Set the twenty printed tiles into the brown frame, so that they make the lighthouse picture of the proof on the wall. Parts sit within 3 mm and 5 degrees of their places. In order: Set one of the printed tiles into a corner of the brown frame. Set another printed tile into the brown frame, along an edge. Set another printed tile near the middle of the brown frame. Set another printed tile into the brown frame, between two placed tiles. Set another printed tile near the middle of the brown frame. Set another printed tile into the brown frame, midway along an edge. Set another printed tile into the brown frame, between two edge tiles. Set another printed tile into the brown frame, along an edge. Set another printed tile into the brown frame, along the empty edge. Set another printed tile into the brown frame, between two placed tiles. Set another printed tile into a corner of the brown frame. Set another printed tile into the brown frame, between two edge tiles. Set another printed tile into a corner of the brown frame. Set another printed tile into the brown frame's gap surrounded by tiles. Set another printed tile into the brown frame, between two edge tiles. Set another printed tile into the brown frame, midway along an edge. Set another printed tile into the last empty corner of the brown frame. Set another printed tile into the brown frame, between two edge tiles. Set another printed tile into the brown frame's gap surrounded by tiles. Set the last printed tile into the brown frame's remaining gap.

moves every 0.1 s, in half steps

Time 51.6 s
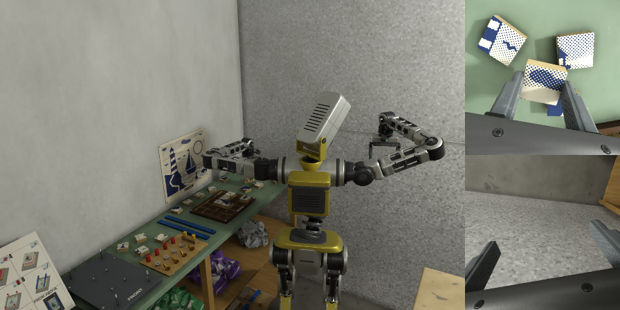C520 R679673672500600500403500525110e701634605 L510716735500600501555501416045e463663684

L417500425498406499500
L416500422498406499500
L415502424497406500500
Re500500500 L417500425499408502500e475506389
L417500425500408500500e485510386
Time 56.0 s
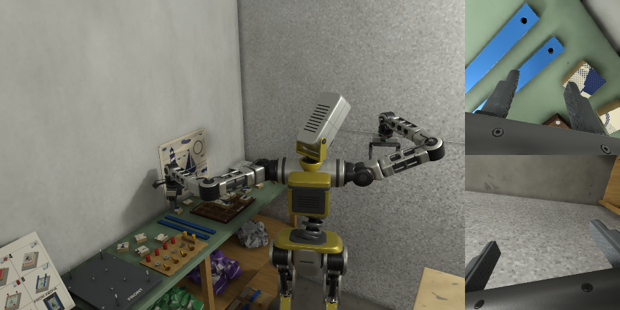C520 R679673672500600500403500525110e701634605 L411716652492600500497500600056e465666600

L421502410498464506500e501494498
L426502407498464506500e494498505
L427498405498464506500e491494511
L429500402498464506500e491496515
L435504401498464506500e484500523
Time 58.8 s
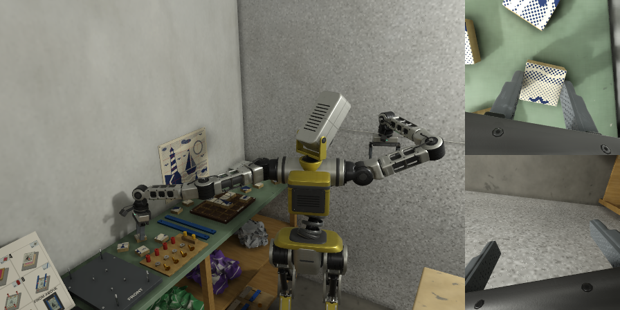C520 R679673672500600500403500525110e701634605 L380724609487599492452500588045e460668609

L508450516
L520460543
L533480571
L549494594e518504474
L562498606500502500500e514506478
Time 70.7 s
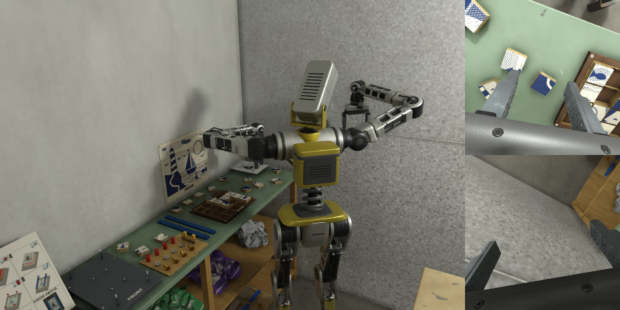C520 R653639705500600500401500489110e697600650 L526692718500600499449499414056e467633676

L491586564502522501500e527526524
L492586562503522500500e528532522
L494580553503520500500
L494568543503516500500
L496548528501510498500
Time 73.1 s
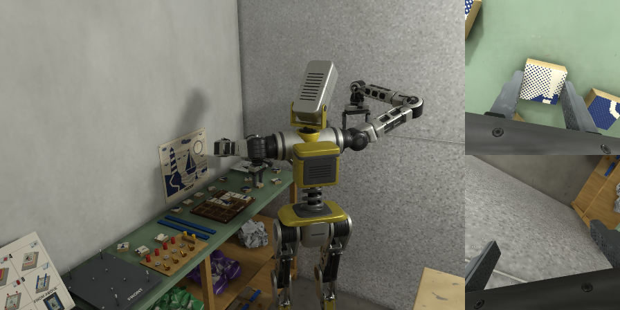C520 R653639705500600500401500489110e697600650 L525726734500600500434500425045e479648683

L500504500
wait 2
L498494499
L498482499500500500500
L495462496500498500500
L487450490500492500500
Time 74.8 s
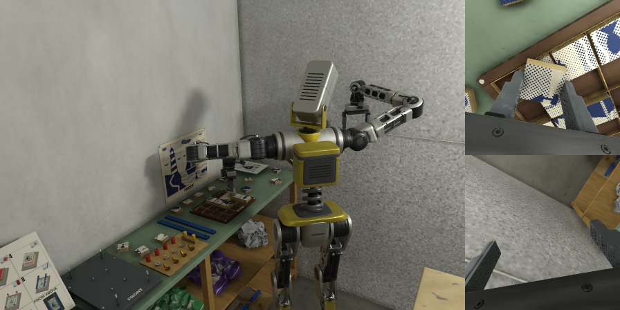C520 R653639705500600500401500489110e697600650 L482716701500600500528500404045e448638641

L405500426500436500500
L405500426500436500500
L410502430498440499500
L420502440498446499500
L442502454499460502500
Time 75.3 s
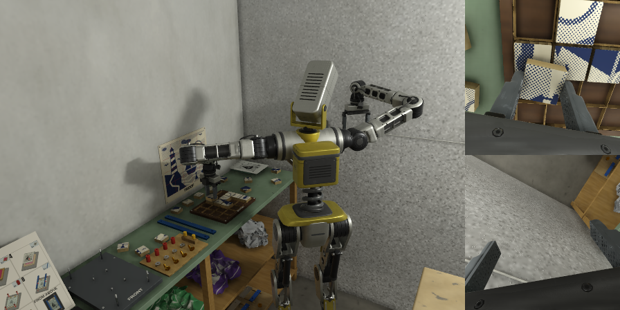C520 R653639705500600500401500489110e697600650 L458716682501600500576500435045e446631617

L464500472499476502500
L483500486500488500500
hold
L500502500
hold
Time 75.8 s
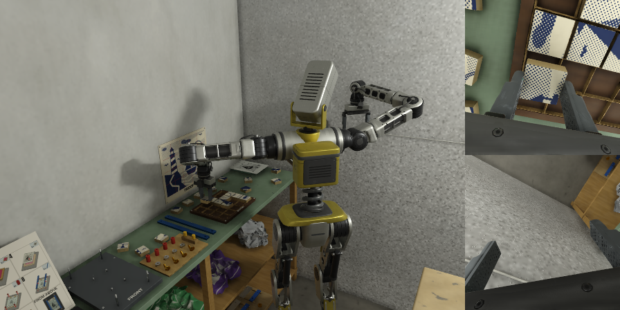C520 R653639705500600500401500489110e697600650 L453716678500600500583500445045e446629613

hold
hold
L498510503
L496520505
L498528503499502502500
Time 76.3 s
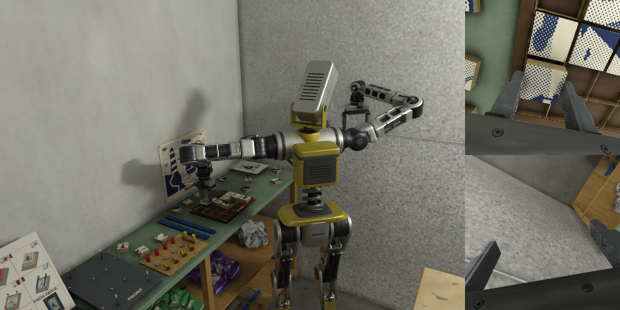C520 R653639705500600500401500489110e697600650 L452720678500600500583500444045e446630615

L499528502
L500522500
L498514499500500500511
hold
hold
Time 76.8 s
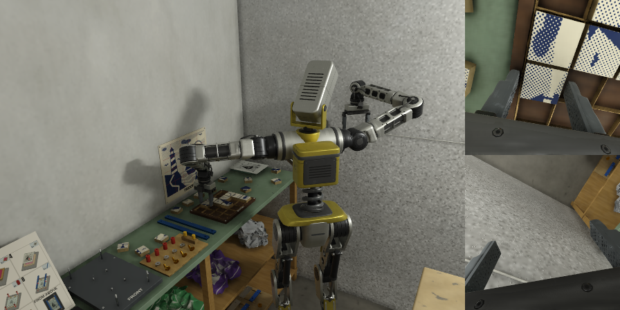C520 R653639705500600500401500489110e697600650 L452724678500600500583500444056e446631617

L500492500
L502484501
L502470507501496498500
L503462515502490497500
L509470540505478497500
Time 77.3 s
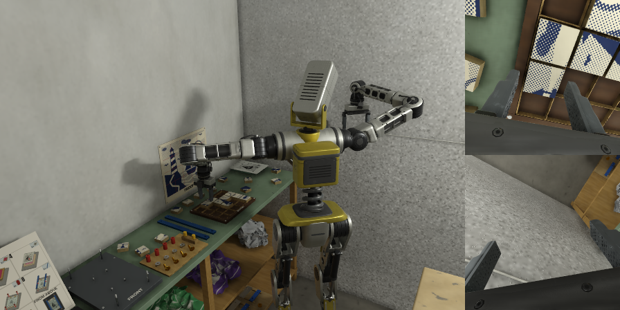C520 R653639705500600500401500489110e697600650 L453717681501600501586500448056e446630616

L517486566509464495500
L521496593514450495500
L525498608516440495500
L530498615520434498500e504518576
L529500616521434499500
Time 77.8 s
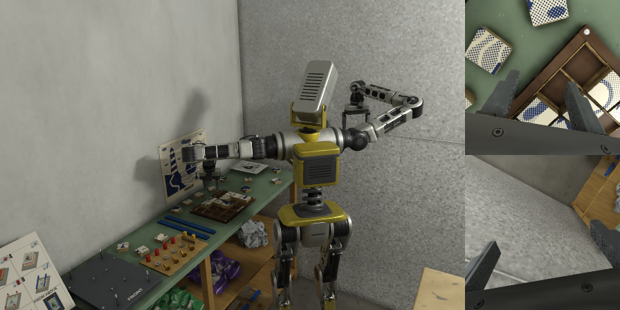C520 R653639705500600500401500489110e697600650 L460716708500599516600500498056e446635631

L527498618522434502500
L530502615519434502500
L529502616518434506500
L529500616518434509500
L529500616517434511500
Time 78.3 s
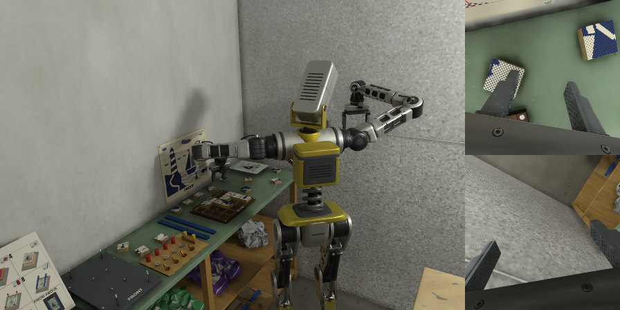C520 R653639705500600500401500489110e697600650 L467716740481594528583500556056e454642656

L527502612516436512500e578520612
L522504598513444513500
L518506578510454510500
L512506547507470508500
L506504522503486505500
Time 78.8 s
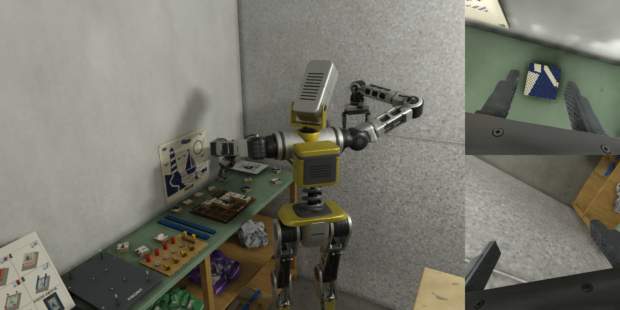C520 R653639705500600500401500489110e697600650 L472717761462589524553500585056e474647680

L499502507
L499502502
L500502500500500500500
hold
hold
L500510500
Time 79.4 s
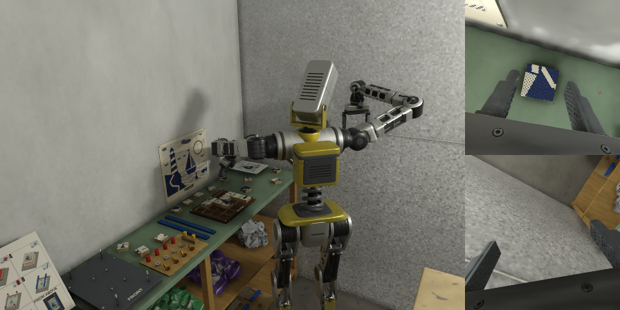C520 R653639705500600500401500489110e697600650 L472717761461589524552500585056e476647681

L500522500
L500530500
L498530499
L500524500
L500514500
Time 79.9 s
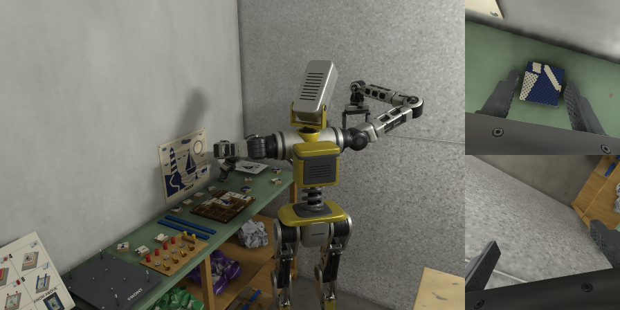C520 R653639705500600500401500489110e697600650 L472725761461589524552500585056e478651682

L500506500
L500502500
hold
L500500500500500500479
hold
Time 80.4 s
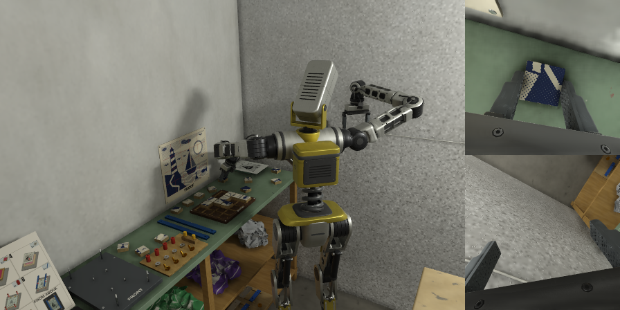C520 R653639705500600500401500489110e697600650 L472725761461589524552500585045e478651682

hold
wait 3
L500490500
L500478500
L499460494500502500500
L499452484500506500500
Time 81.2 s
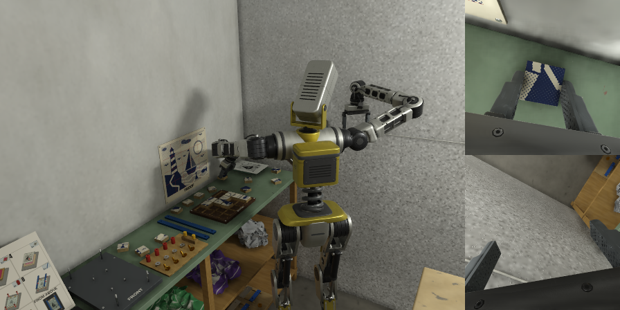C520 R653639705500600500401500489110e697600650 L472719760461589525554500584045e476649681

L498462458500518500500
L494480429498530499500
L492494403498542499500
L494500384498550499500
L493502375500554500500
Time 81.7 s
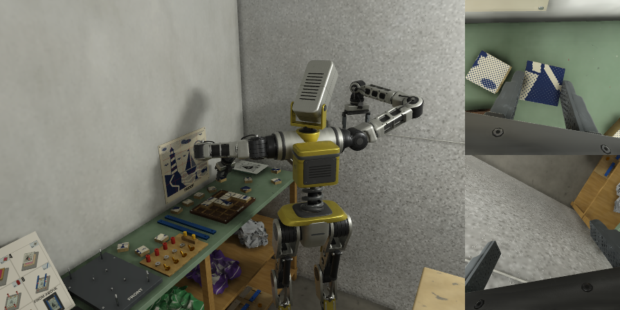C520 R653639705500600500401500489110e697600650 L471715737472589536579500561045e456643660

L492502374500554500500
L493502373497554500500
L494502374498556499500
L493502375498556499500
L492502374500554500500
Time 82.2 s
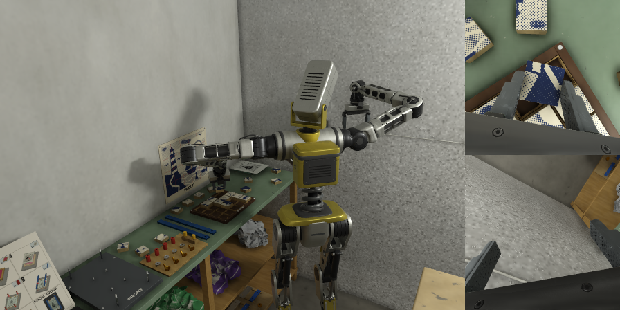C520 R653639705500600500401500489110e697600650 L469715706491589544598500519045e445634624

L493502375500554500500e512454375
L494502378498554499500e523450386
L494500397500546500500e526452414
L493500411500540500500e524446450
L494502419500538500500e520442468
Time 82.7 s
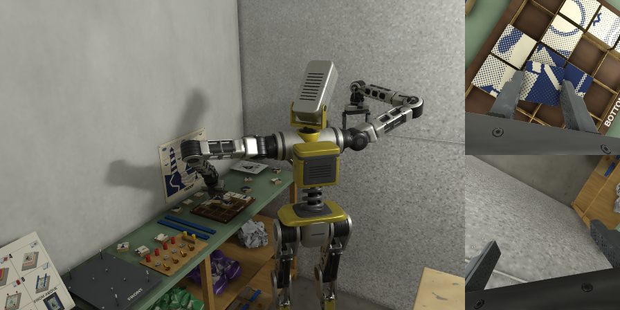C520 R653639705500600500401500489110e697600650 L468715676512589544597500474045e451620597

L492502423499534502500e521452473
L492502425499534502500e523472464
L496502431500532500500e525490451
L497506445501526498500
L501510460500520500500
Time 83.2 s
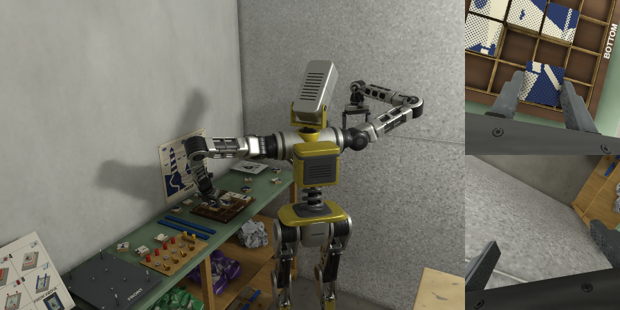C520 R653639705500600500401500489110e697600650 L466716656524589539585500447045e457613587

L502508478
hold
L498502499500502500500
hold
hold
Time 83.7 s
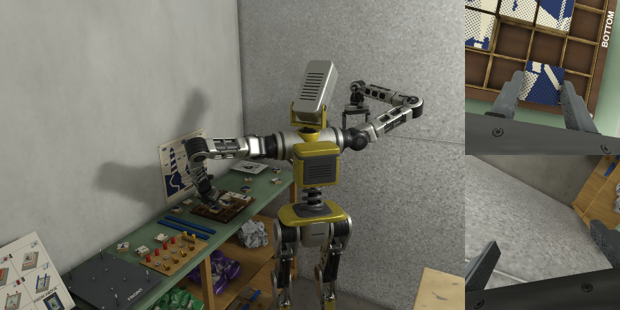C520 R653639705500600500401500489110e697600650 L466717654525589538583500444045e458614585

L502502501
L502508501
L500518500498500499500
L500524500
L500524500
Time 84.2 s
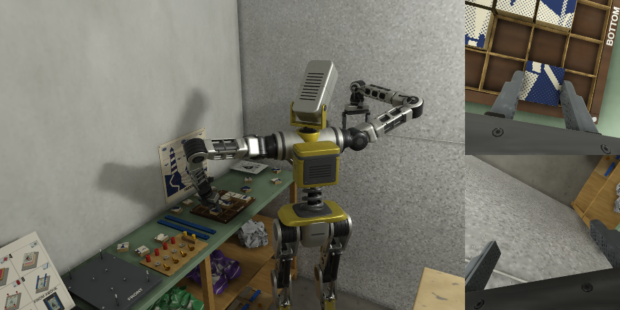C520 R653639705500600500401500489110e697600650 L466720654526589537583499444045e456616588

L500518500
L500512500501500498511
L500506500
hold
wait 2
L500494500
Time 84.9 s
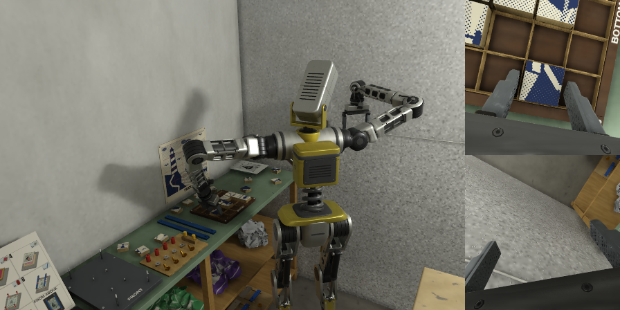C520 R653639705500600500401500489110e697600650 L466723654527589537583499444056e455618589

L500486500
L494472501499504502500
L484464505498512503500
L463474512492530507500
L440488519489548511500
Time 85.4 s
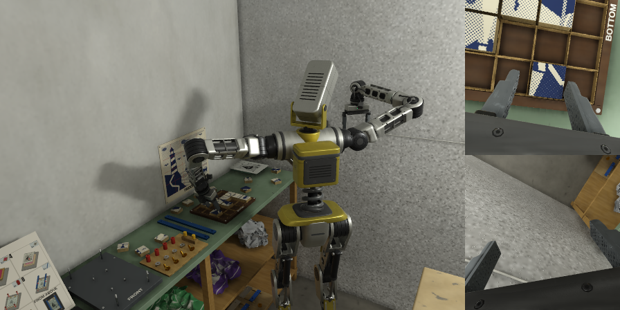C520 R653639704500600500401500489110e697600650 L462717655528591532576500435056e456616588

L418496527486564517500
L401498532486576522500
L395500534488584526500
L395502534492584527500
L393502533496584528500
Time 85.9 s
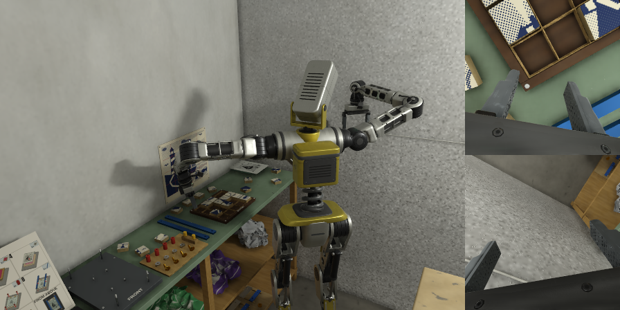C520 R653639705500600500401500489110e697600650 L436716664521598503515500401056e448624605

L396504533501582528500
L409508528503572525500
L426510521505558519500
L452510513505538514500
L477506507504518508500
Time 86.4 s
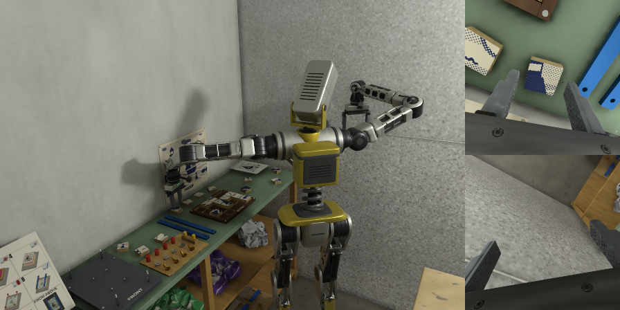C520 R653639705500600500401500489110e697600650 L415718670502600499457500410056e446629615

L492502501502506504500
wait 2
L500500500500500500500
hold
L500502500
L500510500
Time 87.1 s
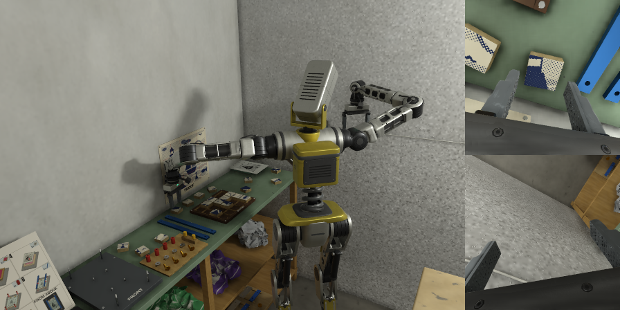C520 R653639705500600500401500489110e697600650 L413718671500600500455500411056e446629615

L501520498
L501526498
L500528500
L500522500
L500514500
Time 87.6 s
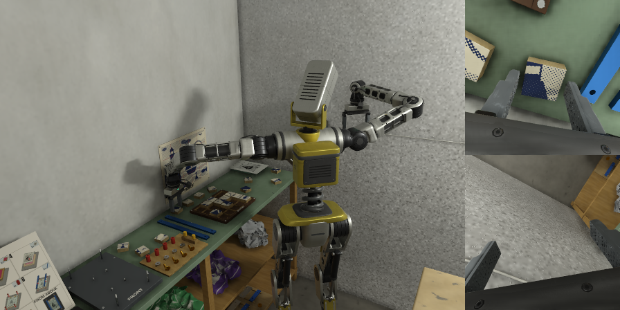C520 R653639705500600500401500489110e697600650 L414724670500600500455500411056e445631618

hold
L500502500
L500500500500500500479
hold
hold
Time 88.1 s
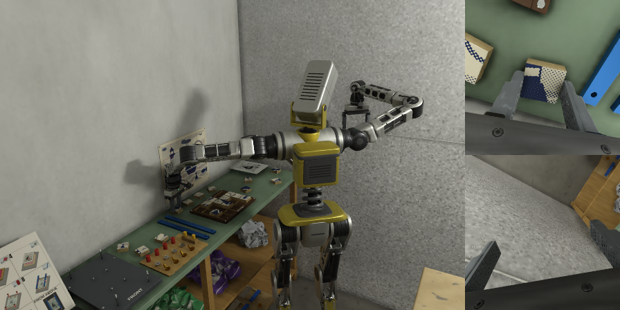C520 R653639705500600500401500489110e697600650 L414725670500600500455500411045e445632618

hold
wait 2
L500490500
L500478500
L503462500500496500500
L510452500500486500500
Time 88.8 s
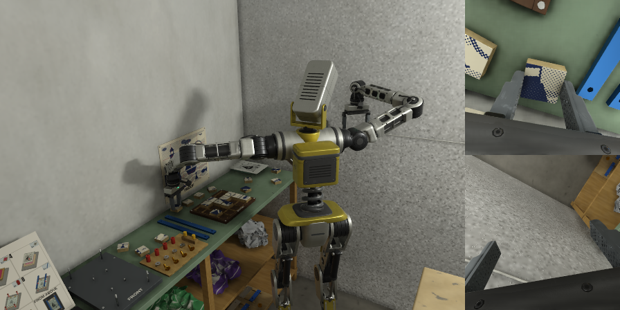C520 R653639705500600500401500489110e697600650 L414720670500600500456500410045e446630616

L525462497500466500500
L539480495500444500500e502490471
L552494495500422500500e504494472
L563498494501406498500e505492474
L569500493501400498500
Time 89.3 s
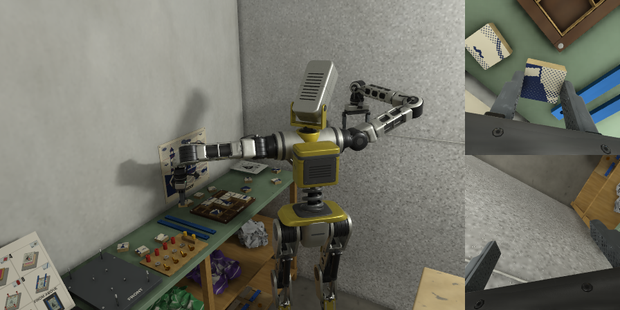C520 R653639705500600500401500489110e697600650 L425715669500600500512500401045e447627609

L569500493498398499500
L569500493498398499500
L569500493500398500500
L569500493500398500500
L569500493501396498500e503500490
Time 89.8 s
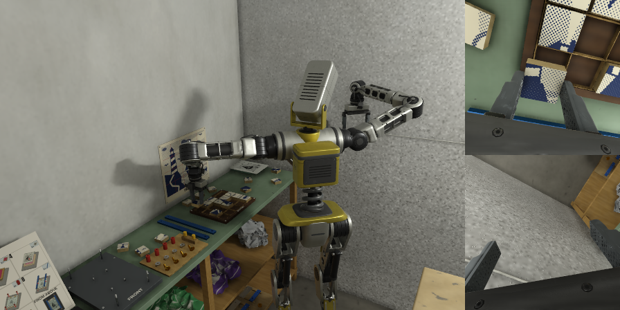C520 R653639705500600500401500489110e697600650 L444715667500600500588500452045e448624605

L569502493501396498500e502504494
L569500493500398500500e501506496
L569500493500398500500e500504500
L568500494500398500500
L565502492498404499500
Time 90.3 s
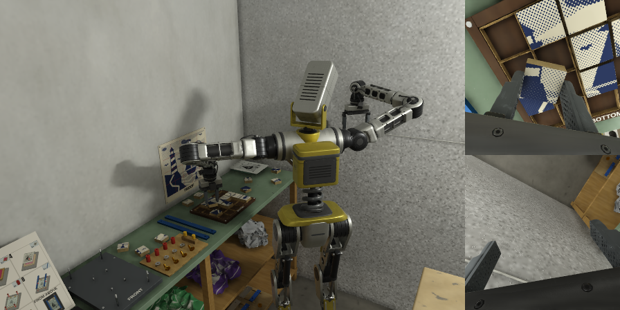C520 R653639705500600500401500489110e697600650 L461715666500600500594500535045e448625604

L558504494498414499500
L542506498500436500500
L527508498500460500500
L512508497501480498500
L504506498501492498500
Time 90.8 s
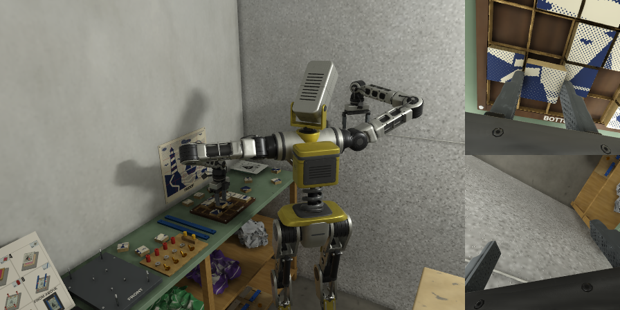C520 R653639705500600500401500489110e697600650 L473717665500600500557500582045e447626607

L500502500500498500500
hold
hold
hold
L500508500
L498514499
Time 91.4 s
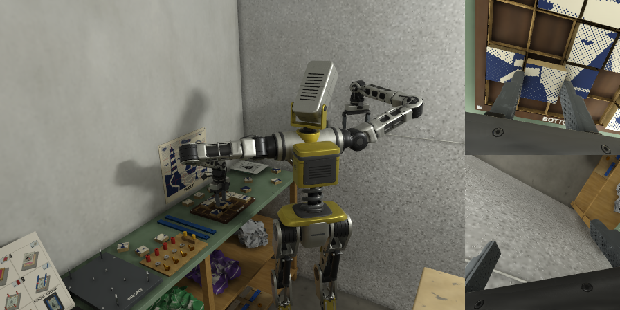C520 R653639705500600500401500489110e697600650 L473717665500600500556500583045e447626608

L498520499
L500520500
L500516500
L500510500500500500511
hold
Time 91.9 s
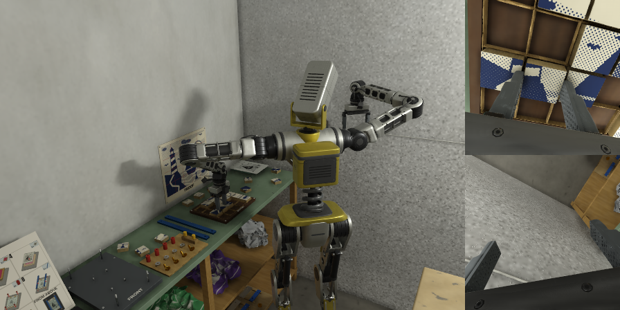C520 R653639705500600500401500489110e697600650 L473722664500600500556500583046e447628610

L500502500
hold
L500500500
L500494500
L499488502
L498478506500496500500
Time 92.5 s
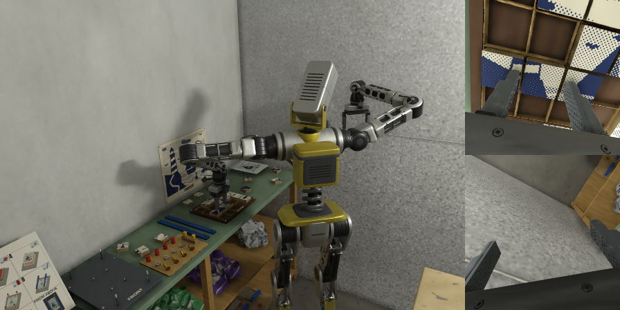C520 R653639705500600500401500489110e697600650 L473720665500600500556500583056e447627609

L496470518500492500500
L488476544502480501500
L481490574503468505500
L474498602502456507500
L471500619501446508500
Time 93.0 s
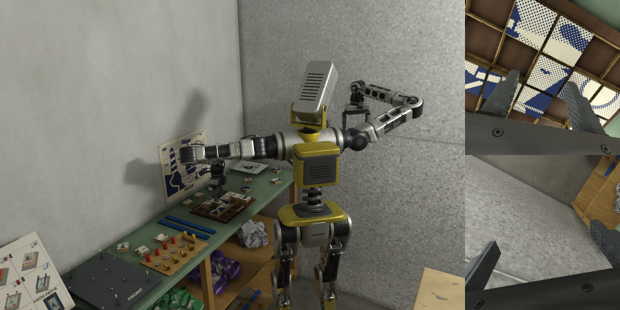C520 R653639705500600500401500489110e697600650 L469716680497600501535500594056e445631618

L469500628503442510500e504534609
L470500629503442510500
L468500629501444511500
L470502623500444510500
L474504609498452509500
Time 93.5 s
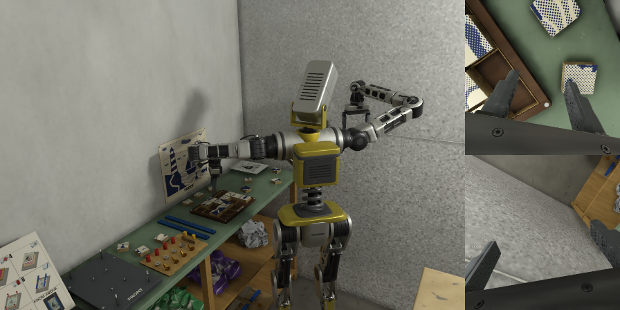C520 R653639705500600500401500489110e697600650 L460716717488599497477500597056e450640649

L478508587499462507500
L485508555501476506500
L492504527500488503500
L495502509
hold
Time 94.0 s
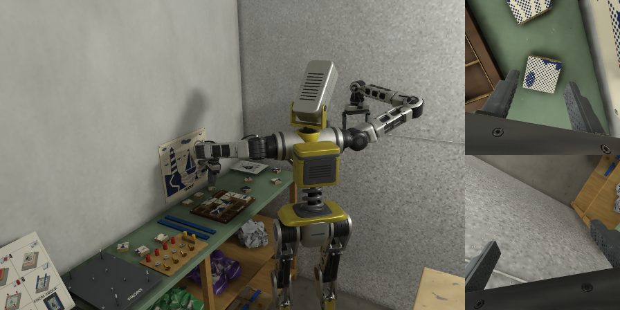C520 R653639705500600500401500489110e697600650 L457718728486599494462500592056e457643662

hold
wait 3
L498502499
hold
L498500499500498500500
L500500500
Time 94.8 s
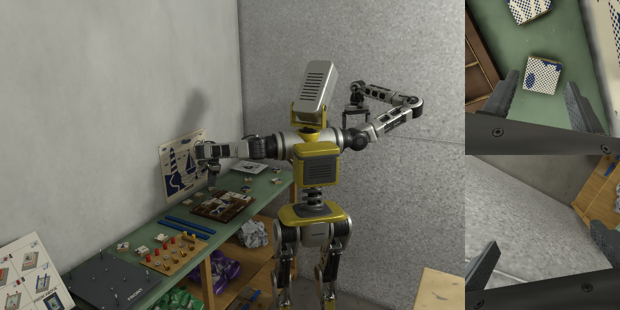C520 R653639705500600500401500489110e697600650 L457718728486599494462500592056e457643662

hold
L500502500
L500512500
L500522500
L500530500
L500532500
